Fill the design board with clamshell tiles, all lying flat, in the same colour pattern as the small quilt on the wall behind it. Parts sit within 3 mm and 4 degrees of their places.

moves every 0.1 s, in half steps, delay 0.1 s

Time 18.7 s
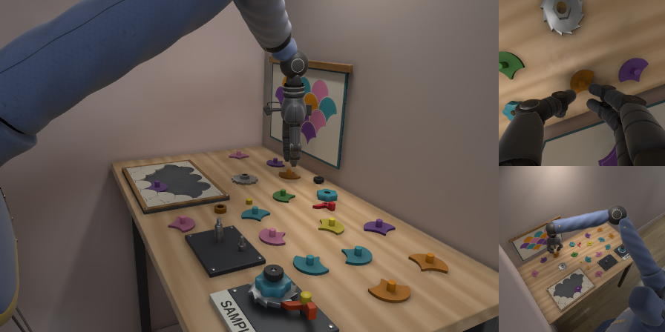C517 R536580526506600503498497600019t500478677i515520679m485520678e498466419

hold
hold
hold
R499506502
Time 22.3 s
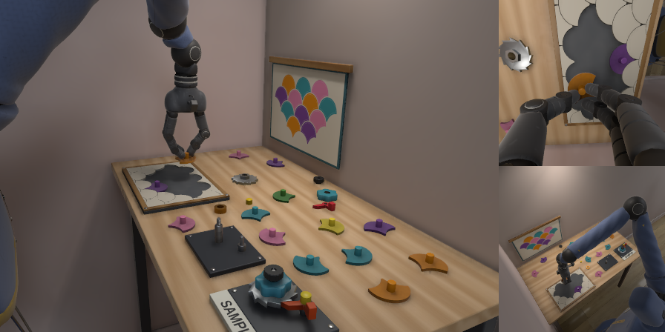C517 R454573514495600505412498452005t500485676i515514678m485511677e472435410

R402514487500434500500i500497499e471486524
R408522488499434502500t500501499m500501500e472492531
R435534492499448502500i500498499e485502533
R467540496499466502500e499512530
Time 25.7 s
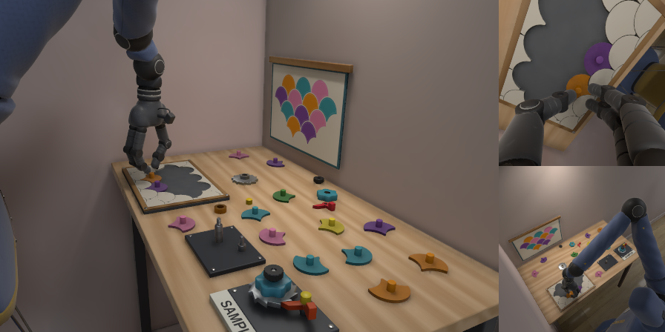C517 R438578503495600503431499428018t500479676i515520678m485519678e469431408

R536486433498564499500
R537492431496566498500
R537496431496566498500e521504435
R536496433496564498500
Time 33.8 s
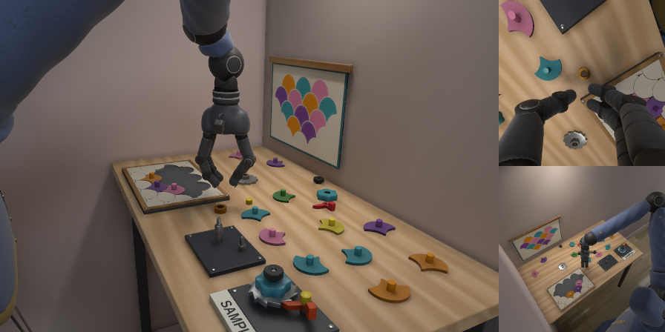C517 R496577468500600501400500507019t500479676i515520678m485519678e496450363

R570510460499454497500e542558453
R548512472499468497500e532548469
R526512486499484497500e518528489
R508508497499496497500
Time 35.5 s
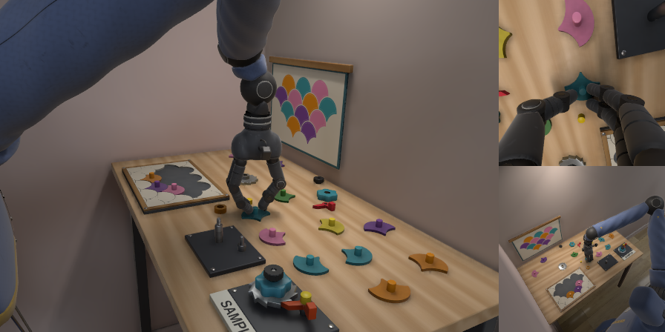C517 R509589460500600500402501481012t500482677i515516678m485517678e506463357

Rt500504499i500498499m500497499
hold
Ri500497499m500497499
R498496499
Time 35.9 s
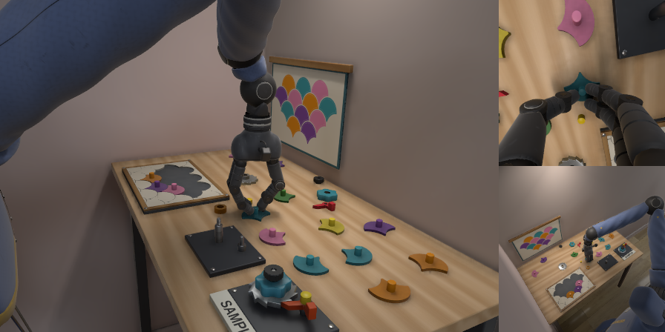C517 R509589460501600500402501481008t500485676i515515678m485514677e506463357

R498488499
R495478502500502500500t500502499i500497499
R487458509498510499500e486480502
R477442520498520499500e482472511
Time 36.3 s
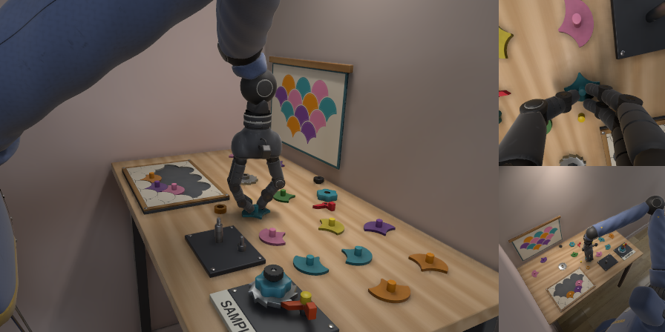C517 R508586461500600500401500483007t500485676i515515678m485513677e504461357

R455442541500534500500e484474530
R437452559500544500500e490478550
R425470571498548499500e495486568
R419484575499548502500e498494576
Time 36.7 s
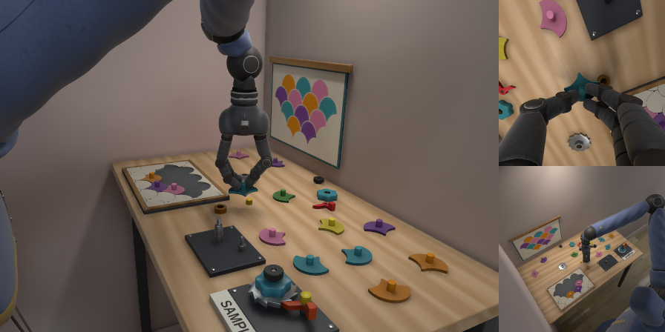C517 R498574471501600500401501511006t500485676i515515678m485513677e500455368

R419492575499548502500e498500576
R419494575500550500500e498502581
R420498573502548501500e496506580
R419498575502548501500e493506581
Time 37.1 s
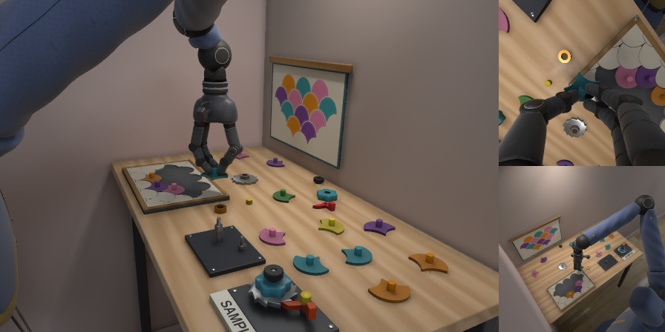C517 R480573487501600499412502547006t500485676i515515678m485513677e498454387

R419498575500548500500e491510586
R420498573499548502500e488510587
R419500575502548501500e486512586
R420504573502548501500e484518587
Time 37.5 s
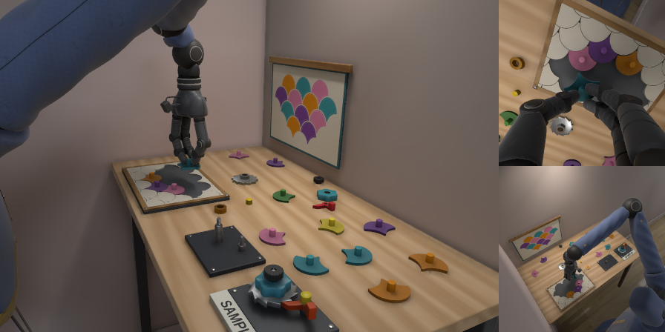C517 R462573504501600499435501576006t500485676i515515678m485513677e494455407

R421514571500550500500e483524589
R429522566500546500500e483528583
R449534547502536501500e495532562
R474540523502526501500
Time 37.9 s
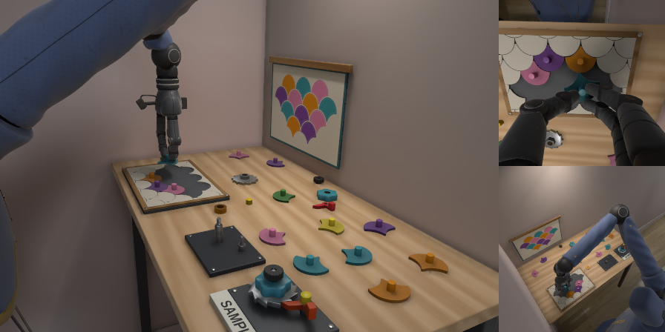C517 R446578519501600499465502594006t500485676i515515678m485513677e490460426

R490528507
R496514500
R496504498500500500500
R497500501
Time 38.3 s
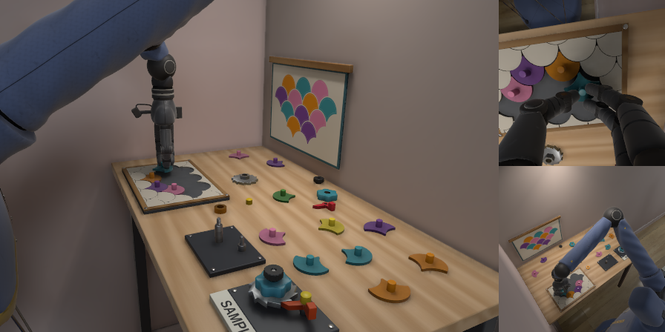C517 R444583521500600499473501596006t500485676i515515678m485513677e491463428

hold
hold
R497504501500508500500
R497508501501514498500
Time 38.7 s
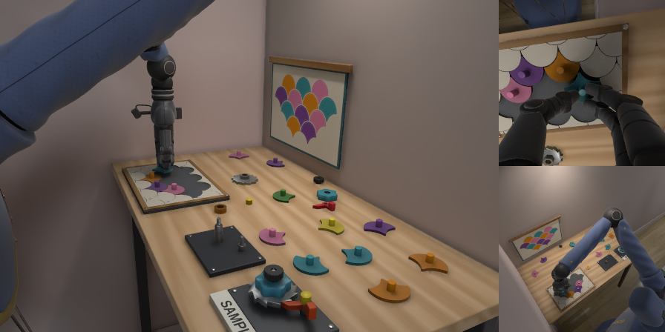C517 R444583521500600499474501597006t500485676i515515678m485513677e491464428

R497510501
R496510500500502500500
R494508499
R492504498
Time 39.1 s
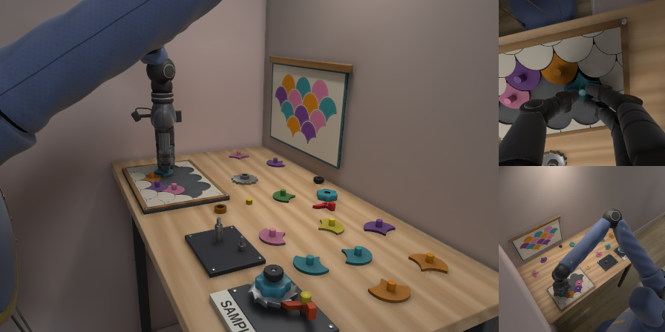C517 R444586521501600499479501598006t500485676i515515678m485513677e492466429

R490502498500498500500
R492502498500496500500
hold
hold
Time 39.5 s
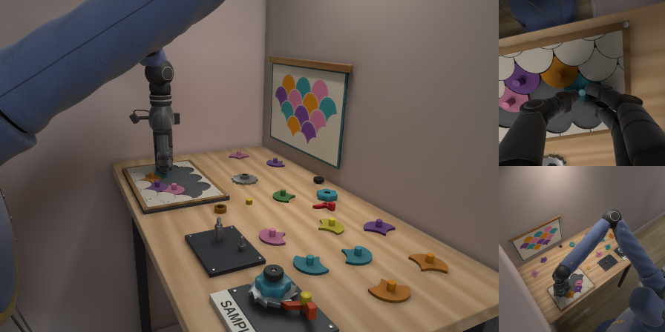C517 R442587520501600499478501597006t500485676i515515678m485513677e492466430

R497498501498496499500
R497498501500492500500t500501500i500499500
R497498501500492500500t500499500i500501500m500501500
R497496501t500498500i500502500m500503500
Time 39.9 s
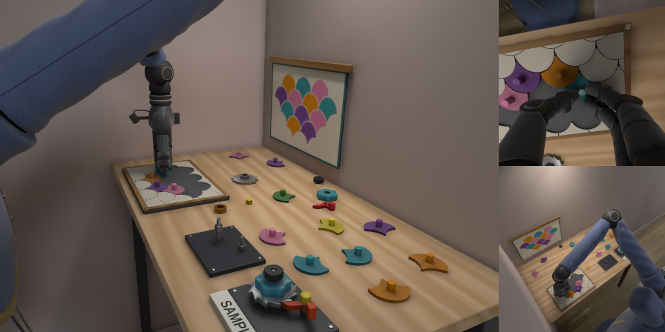C517 R442587521500600499474501597007t500485676i515515678m485513677e492466430

R497490501501504498500t500496500i500504500m500504500
R500480500501508498500
R511462505t500497500m500503500e493480488
R527450513501500498500t500498500i500502500m500503501e488472483
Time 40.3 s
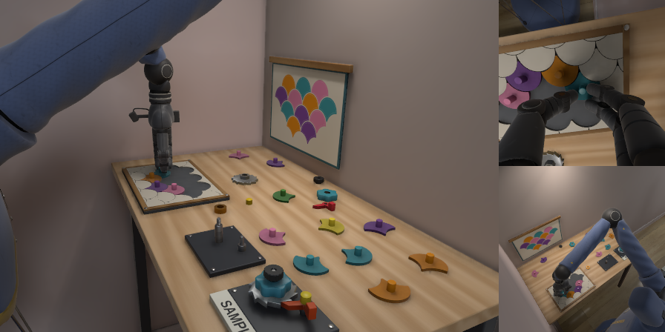C517 R443584521501600499476501597014t500481676i515518678m485517677e491463428

R561456526502496496500t500498500e494480484
R593470541504494497500e501492487
R612484548504494497500e503502495
R616492550504494495500m500501500e504508502
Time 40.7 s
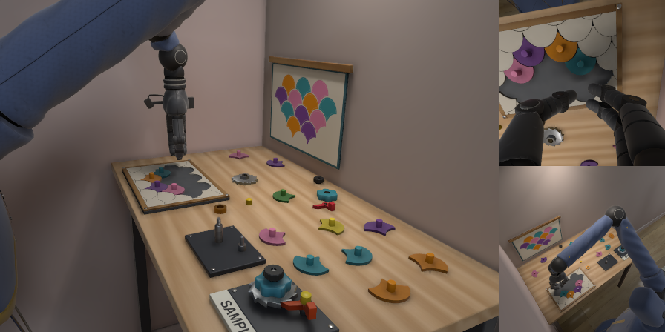C517 R459576528502600501473500596018t500479676i515520678m485519678e490460425

R614496549505494494500e505512509
R612498548505494494500e504514515
R612500548505494494500e502516519
R615498547505494494500e500518524
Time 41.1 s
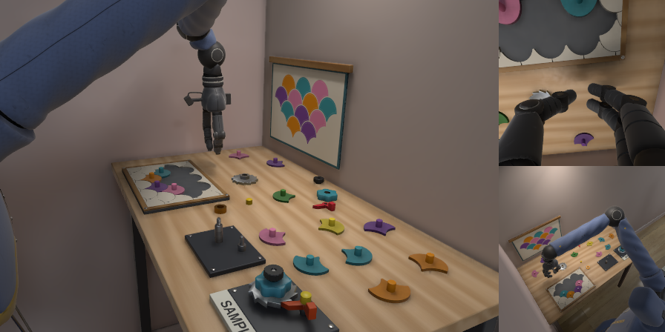C517 R485575538505600504469498595018t500479676i515520678m485520678e491463428

R615498547505494494500e500522529
R612500548505494494500e499526535
R607506545505494494500e500532538
R595510542505494494500e501534536
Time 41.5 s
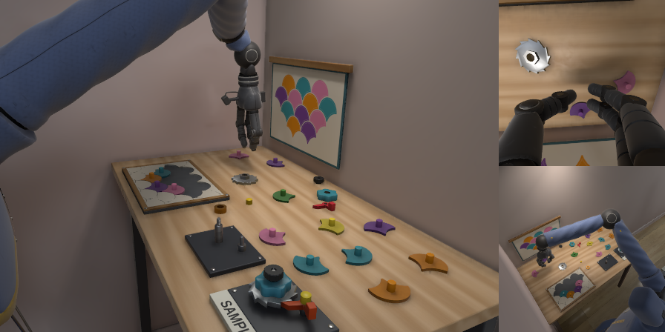C517 R511575549507600507464496593019t500479676i515520678m485520678e490468435

R575514533505494494500e502532529
R552520522e504530524
R525518512
R506512505
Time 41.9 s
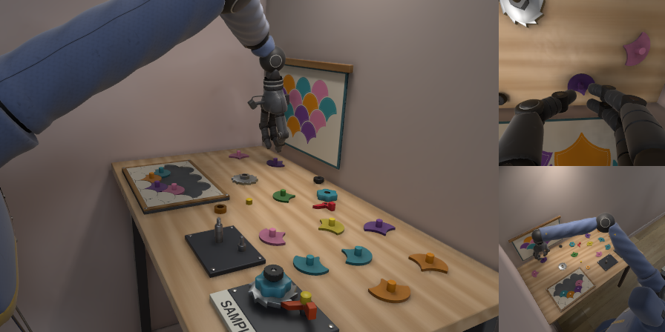C517 R527579555509599509461495592019t500479676i515520678m485520678e490473440

R497506501
hold
hold
hold
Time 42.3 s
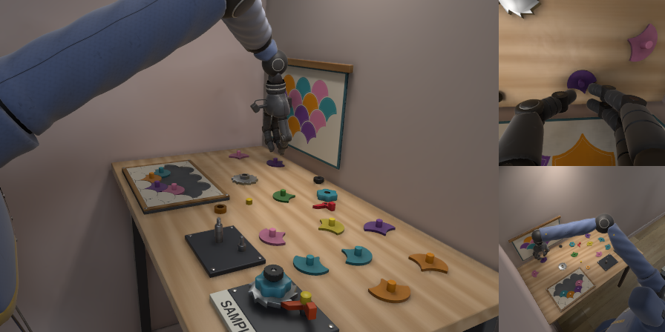C517 R527581555510599510461495592019t500479676i515520678m485520678e490473440

R497508501
R498518499
R498522499
R498522499t500502500i500498500m500498500
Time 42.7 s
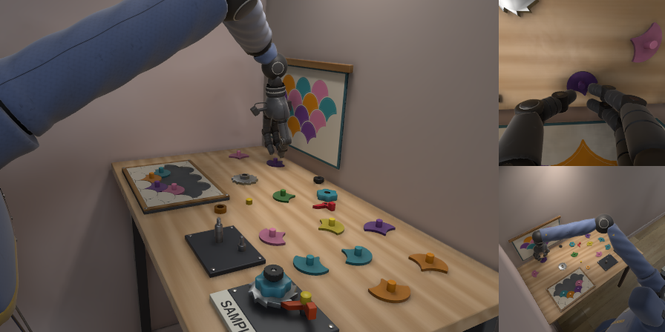C517 R527584555510599509461495592019t500479676i515520678m485520678e492475441

R497520501
R497518501i500497500m500497500
R497512501t500504500i500496500m500496500
Ri500496500m500496500
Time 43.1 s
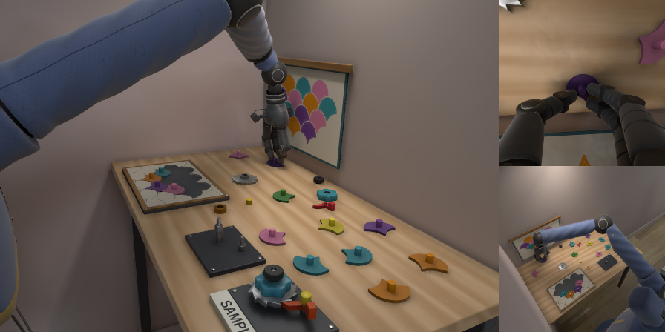C517 R527589555510599509461495592013t500482676i515517678m485517678e493477441

R497502501t500503501
Rt500499500i500499500m500500499
Rt500500499i500499499m500499499
hold
R498500499t500502500i500497500m500497500
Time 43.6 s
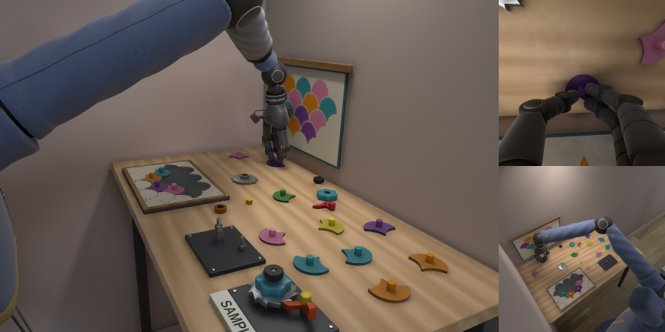C517 R527589555509599510461495592008t500484675i515515677m485514677e493478441

R498492499i500497500
R496480498501496498500
R487458494501484498500e490474489
R475440486500470500500t500503499i500497499e486458478
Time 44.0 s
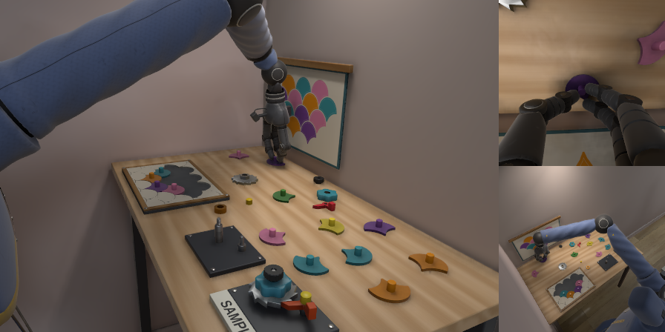C517 R526585555509599510456495590006t500485676i515515678m485512677e492474439

R458440476500454500500e491452463
R443454467500440500500e496452452
R435470459500432500500i500496499e498456448
R429480458499432502500e498462453
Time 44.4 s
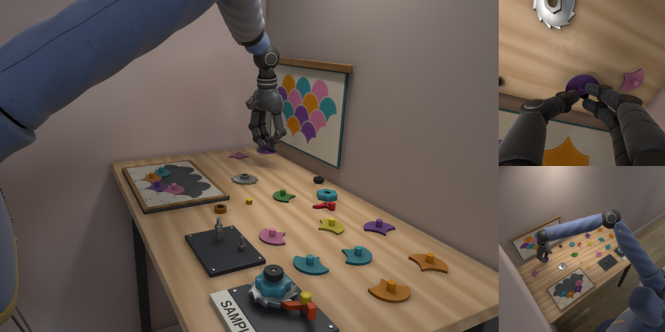C517 R515575548505599514423495564006t500485676i515515678m485512677e490462428

R427488457499432502500e496468456
R427494457499432502500e494470460
R427498457499432502500e495472464
R427498457499432502500e491472472
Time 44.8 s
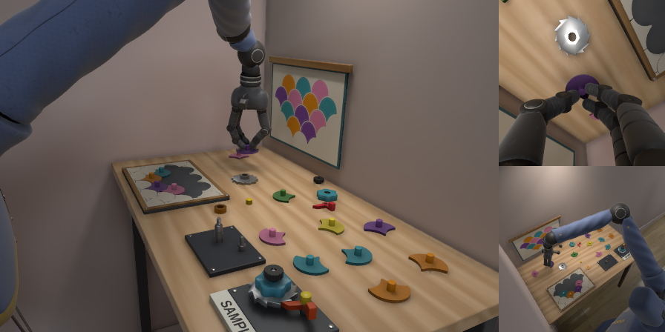C517 R499573538498599514402495517005t500485676i515514678m485512677e489454418

R427498457499432502500e488474474
R429498458499432502500e484474477
R429498458500432500500
R429498458500432500500
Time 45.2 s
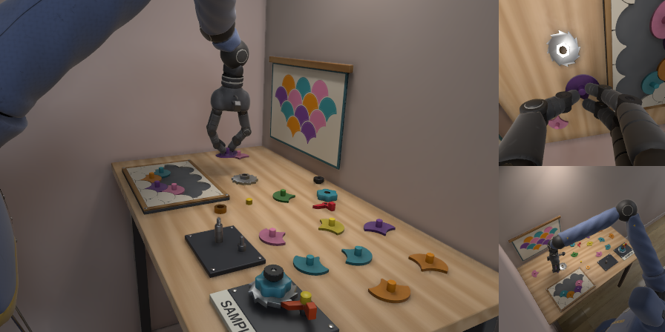C517 R484574528491599511406495465005t500485676i515514678m485512677e484447412

R427498457499432502500
R427498457497434501500e471470495
R428498460500434500500e464466501
R426500459499432502500e464468501
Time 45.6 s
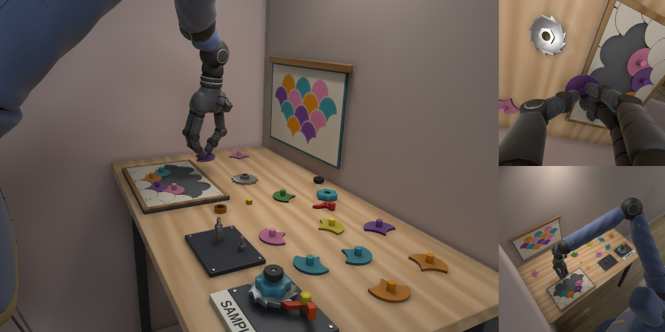C517 R468574519488599504437496423005t500485676i515514678m485512677e477439410

R429502458499434502500e463472503
R429504458500434500500
R428510460500432500500
R433518464499436502500
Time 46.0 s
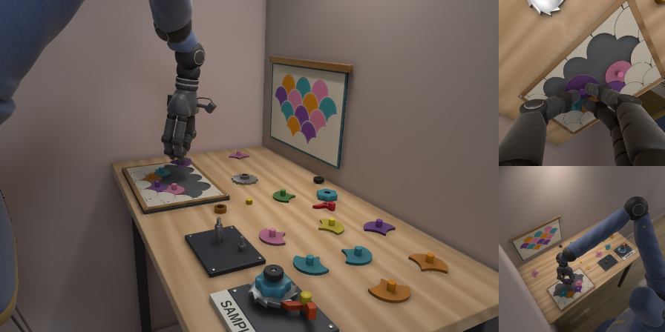C517 R452575509487599498483495401005t500485676i515514678m485512677e468432410

R451532473499450502500
R472540485500466500500e488502530
R487530494500482500500
R494514499
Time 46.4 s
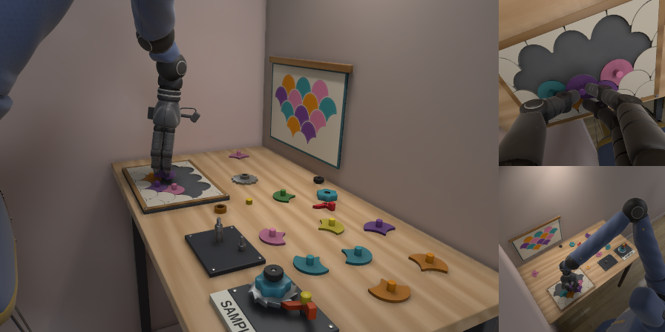C517 R445583505489599494512495401005t500485676i515514678m485512677e465431415

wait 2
R497498501
hold
R500498500
R508500502500502500500
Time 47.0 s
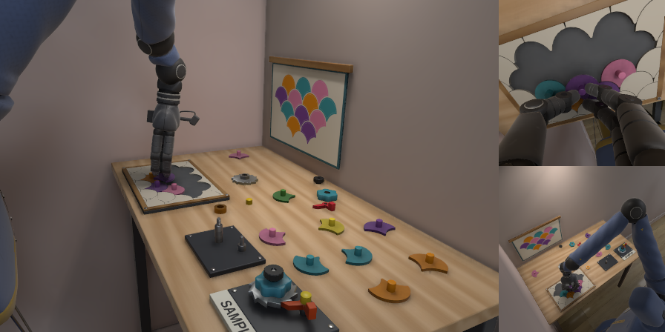C517 R445583505488599494512495401005t500485676i515514678m485512677e465431416

R515502500501504498500
R511502501501504498500
R502502501
R497506501
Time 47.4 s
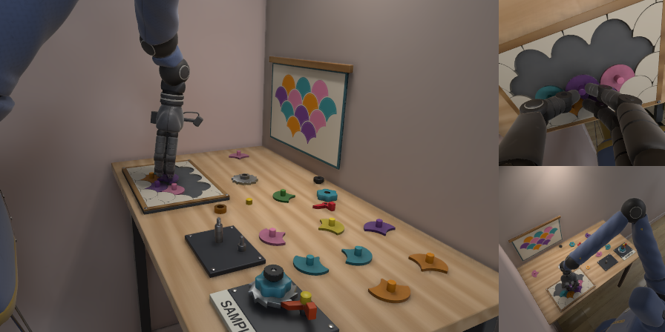C517 R448584505489599494509496401005t500485676i515514678m485512677e466432415

R496508500
R494506499
R495504497
R495504497500498500500
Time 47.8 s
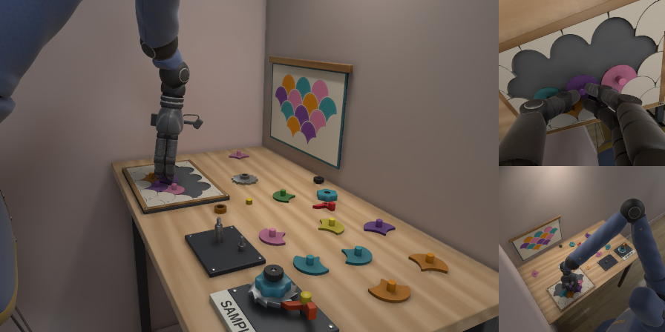C517 R447586505489599494509495401005t500485676i515514678m485512677e467433416

R494502499500496500500
hold
hold
hold
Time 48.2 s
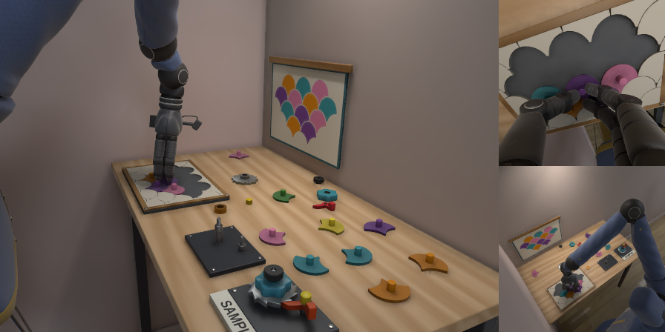C517 R447586504489599494511495401005t500485676i515514678m485512677e467433417

R498498499500496500500t500501500i500498500
R498498499500492500500t500501500i500499500
R497498501500492500500t500498500i500502500m500502500
Rt500497500i500503500m500503500
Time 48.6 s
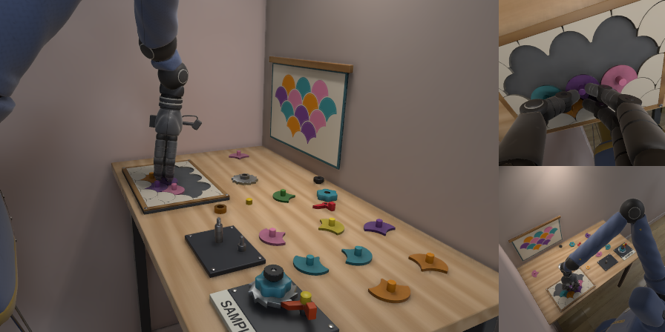C517 R447586504489599494515495401006t500485676i515514678m485512677e466433417

R497490501500504500500t500496500i500504500m500505500
R498480499500508500500i500504500
R503460495501504498500t500498500m500504501e488482474
R512442484501494498500t500498500i500502500m500504501e485474457
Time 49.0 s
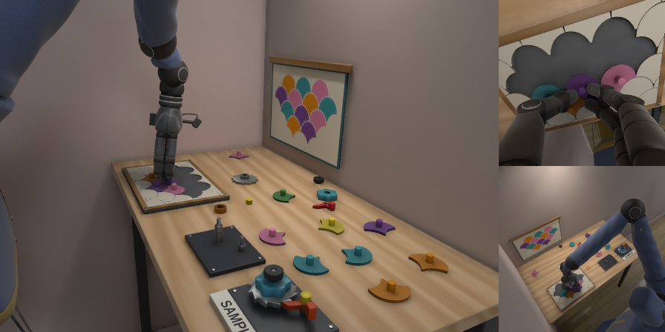C517 R447584504489599494513495401014t500481676i515518678m485516677e465430414

R535440454501486498500e519488427
R561450427501484498500e555508402
R577470410501482498500e547508398
R582486406502482496500e521496408
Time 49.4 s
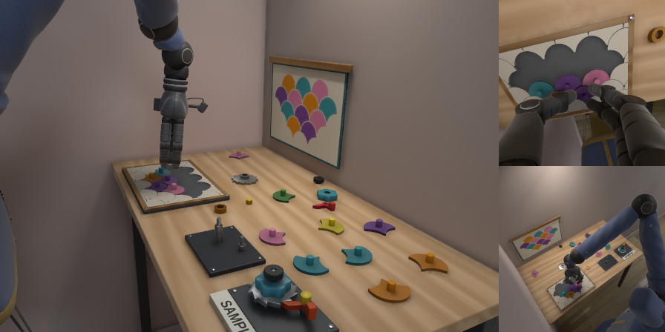C517 R457572492491599495522497403018t500479676i515520678m485519678e472429393

R580494405500482496500e505492414
R580496405500480496500e501494417
R580500405500480496500e500496419
R582500404502482496500e500496420
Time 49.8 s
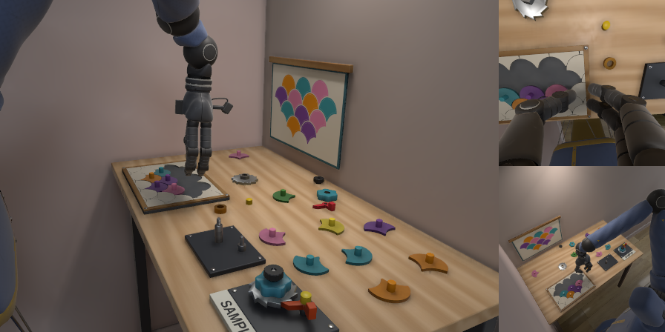C517 R476571470494600495536498407018t500479676i515520678m485519678e473428373

R581500403502482496500e499500422
R581498403500482496500e496504423
R580498405500482496500e510520417
R582498406502480496500e534544399
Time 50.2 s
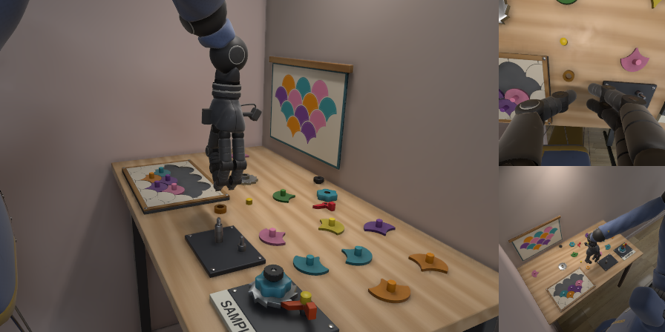C517 R494571449496600496549499413018t500479676i515520678m485519678e473430353

R584498405503480495500e544562391
R585500403501482494500e544572391
R582500404500482496500e538574394
R579502407500482496500e535580402
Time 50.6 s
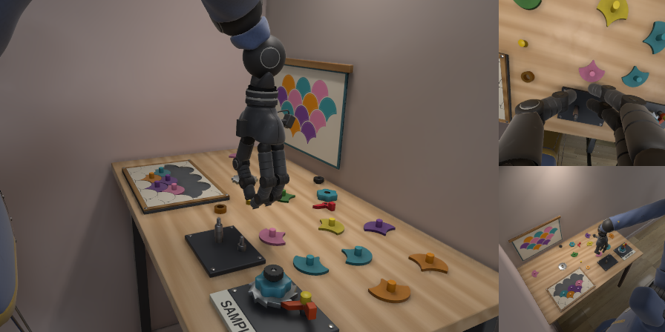C517 R513571427498600499561500421018t500479676i515520678m485520678e482445327

R574510413500482496500e539594406
R567522423500482496500e542606414
R549532443499486497500e541600435
R530536463499490497500e531574462
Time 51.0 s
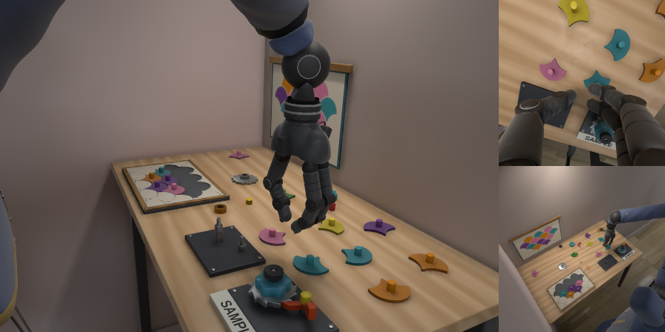C517 R529575409500600501571501430018t500479676i515520678m485520678e490467308

R515528483
R502514496
R497504501
hold
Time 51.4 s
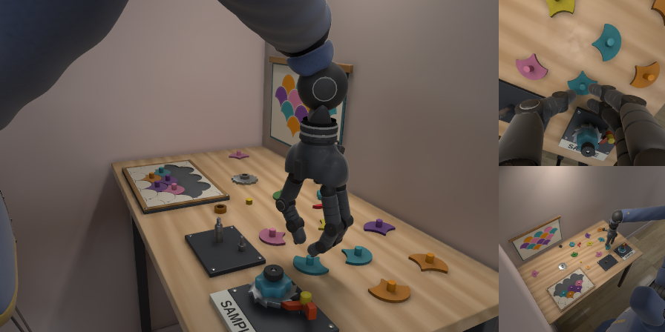C517 R532581405500600500574500432018t500479676i515520678m485520678e492471306

hold
hold
R496506500
R496514498
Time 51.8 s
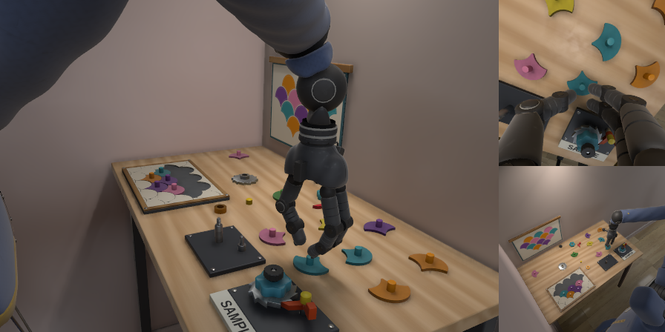C517 R532582405501600500574499432018t500479676i515520678m485520678e493472306

R496520498
R496522500i500499500
R497522501t500503499i500497499m500498499
R498516499t500503500i500496500m500497500
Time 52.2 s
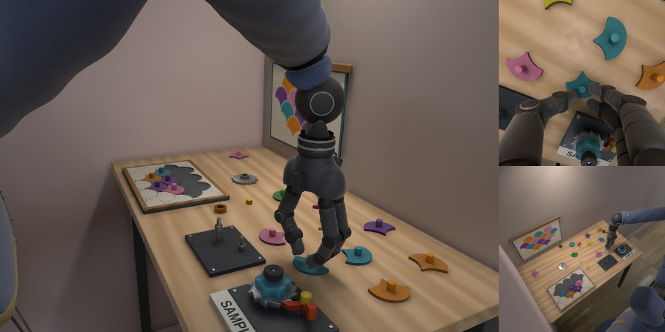C517 R532587405501600500574499432017t500479676i515519678m485519678e494474306

R498510499t500504500i500495500m500496500
R497504501t500503501m500496501
Rt500500501i500499500m500499500
Rt500503499i500497499m500497499
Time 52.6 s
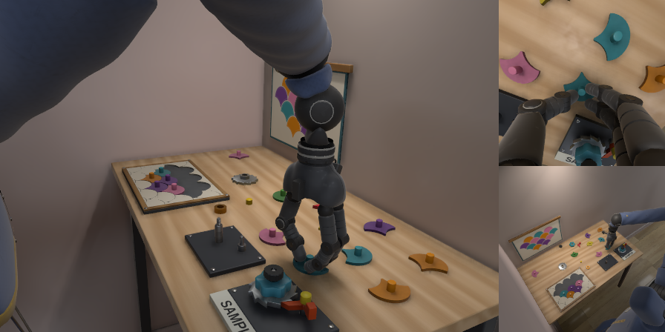C517 R532589405501600500574499432010t500483677i515515678m485515678e495475306

Rt500504499i500496499m500497499
hold
Rt500503499
R497490501
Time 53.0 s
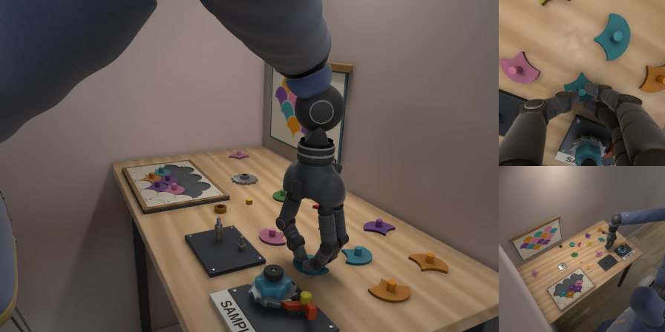C517 R532589405501600500574499432006t500485676i515514678m485513677e495475306

R497478501498502499500t500503499i500496499m500499500
R493454506498514499500e489480504
R487436514500530500500e487474505
R478434527500550500500e491474514
